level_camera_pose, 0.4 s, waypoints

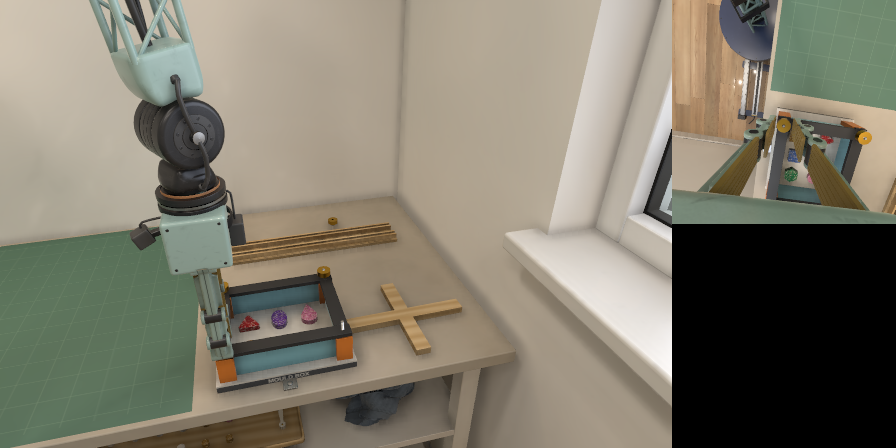R -199 499 541, 0 100 0, -24 0 97, 33. Base. Camera 1404, -1 48 87, 100 3 0
R450625385500600500476500597033 B500500500

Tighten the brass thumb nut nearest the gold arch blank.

R450625385500600500474500596000
